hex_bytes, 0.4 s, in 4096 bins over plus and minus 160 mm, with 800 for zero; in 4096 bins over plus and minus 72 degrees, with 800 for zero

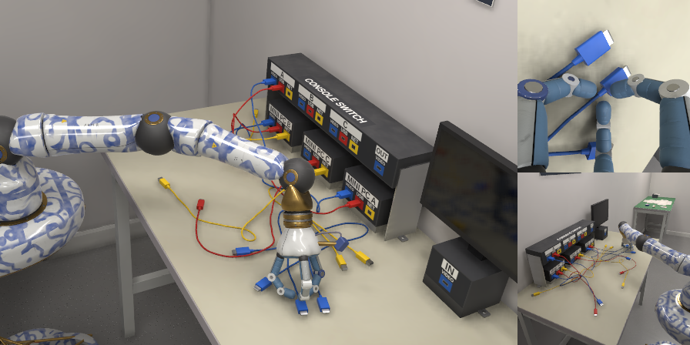R 148 900 949, 9 87 -49, -78 -24 -57, 19, tips 0 -18 133, 15 8 132, -15 9 133. Base. Camera 909, 4 53 84, 100 -7 0

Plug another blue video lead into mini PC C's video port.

7EE7F7839800800800DD3800800800800800800800800800800800800
